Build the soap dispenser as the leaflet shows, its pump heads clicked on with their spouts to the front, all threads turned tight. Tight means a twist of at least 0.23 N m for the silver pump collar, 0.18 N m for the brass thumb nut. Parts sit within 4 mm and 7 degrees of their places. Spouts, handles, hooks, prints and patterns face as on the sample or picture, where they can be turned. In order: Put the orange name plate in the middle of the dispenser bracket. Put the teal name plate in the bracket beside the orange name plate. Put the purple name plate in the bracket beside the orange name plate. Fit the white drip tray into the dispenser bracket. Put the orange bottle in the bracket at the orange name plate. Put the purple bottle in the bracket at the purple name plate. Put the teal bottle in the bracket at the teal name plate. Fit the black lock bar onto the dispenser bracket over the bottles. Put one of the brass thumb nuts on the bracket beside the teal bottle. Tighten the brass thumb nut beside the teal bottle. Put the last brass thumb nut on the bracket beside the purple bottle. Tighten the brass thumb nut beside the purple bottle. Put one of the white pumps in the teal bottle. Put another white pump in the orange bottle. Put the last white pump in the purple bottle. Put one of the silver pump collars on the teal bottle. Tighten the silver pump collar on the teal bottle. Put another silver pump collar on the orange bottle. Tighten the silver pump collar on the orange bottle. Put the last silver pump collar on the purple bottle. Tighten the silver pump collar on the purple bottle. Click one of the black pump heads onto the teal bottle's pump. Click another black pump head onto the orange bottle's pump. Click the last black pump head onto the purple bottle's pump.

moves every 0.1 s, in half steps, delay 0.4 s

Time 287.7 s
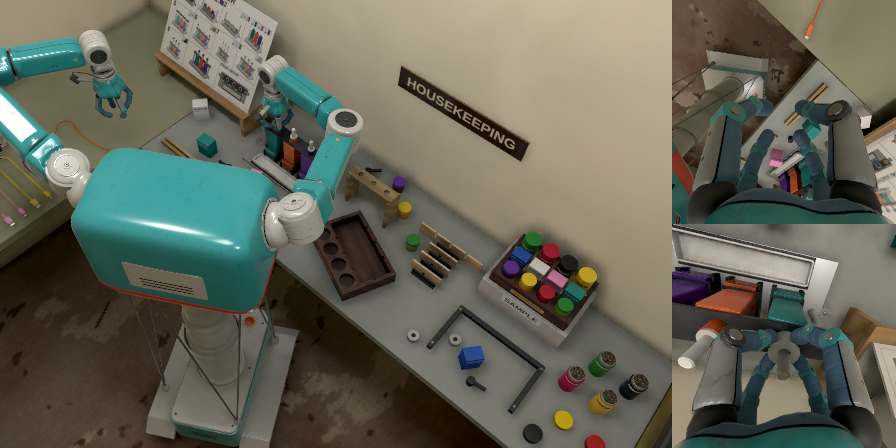C556 R469852578499600500475500597024t500482621i518500621m500519621r481500621e517798522 L360821558501600499434501575035t500524623i524500623m500476623r476500623e297762521

R500496497500524500500
R500496497500548500500
R500496497500556500500
R502496496500554500500
R502496496500536500500
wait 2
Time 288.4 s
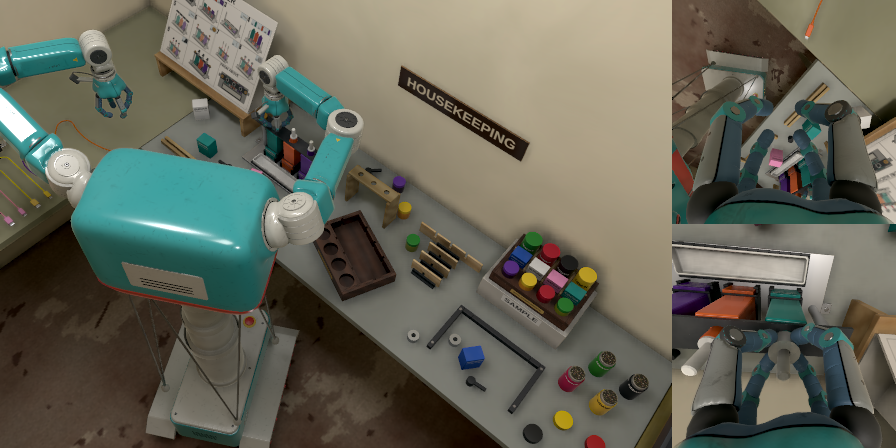C556 R469852578499600501496499600024t500482621i518500621m500519621r481500621e517799522 L360821558501600499434501575035t500524623i524500623m500476623r476500623e297762521

Rt500519489i471501481m500470480r530501480
Rt500507497i489500495m500488495r512500495
Rt500499500i501500500m500501500r499500500
R502496496t500498500i501500500m500502500r498500500
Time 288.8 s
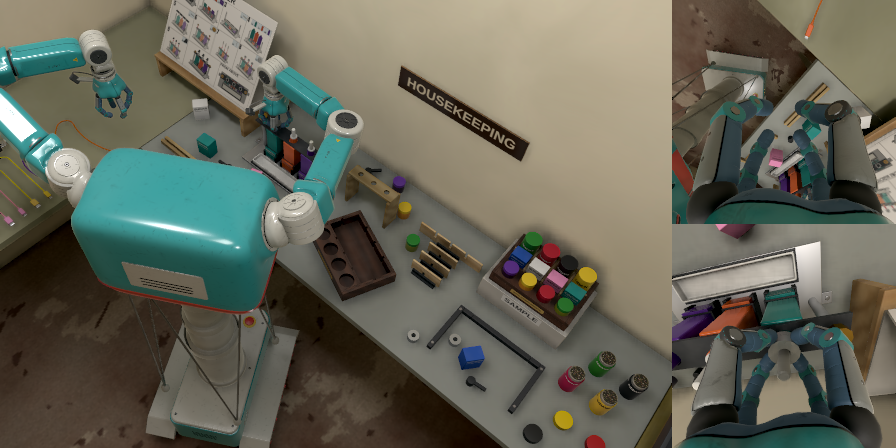C556 R469852578499600501512499599024t500482621i518500621m500519621r481500621e517799522 L360821558501600499434501575035t500524623i524500623m500476623r476500623e297762521

Rt500497500i502500500m500502500r497500500
R500498497500506500500t500496500i503500500m500502500r497500500
Rt500497500
Rt500499500
hold
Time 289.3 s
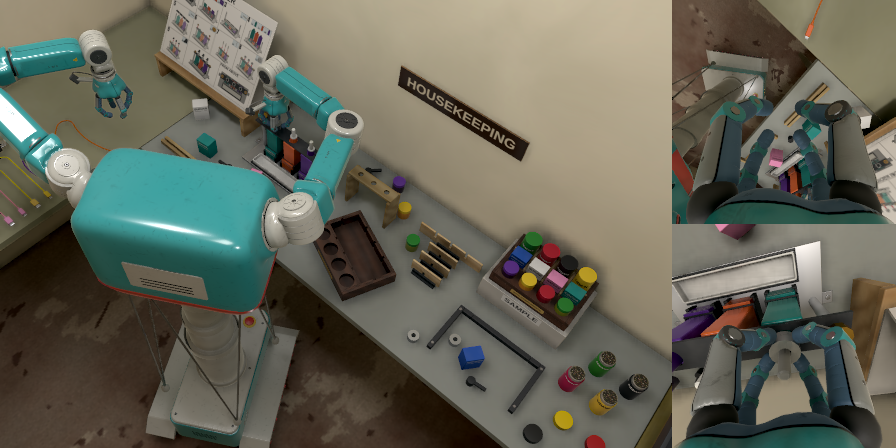C556 R469852577499600501515499599031t500479621i521500622m500523622r478500622e517799522 L360820558501600499434501575035t500524623i524500623m500476623r476500623e297762521

hold
R499494498
R499482498500496500500
R499466498500490500500
